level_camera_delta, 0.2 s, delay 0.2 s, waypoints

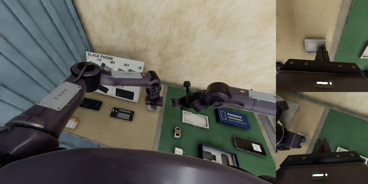R 232 536 316, -9 85 52, 99 0 17, 10. L 120 638 319, 18 98 -4, 95 -19 -23, 2. Base. Head 5 54. Camera 1508, 0 81 58, 100 0 0

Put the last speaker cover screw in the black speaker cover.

R500500500500500500490 L428483491500479510503 B500500500 E501500
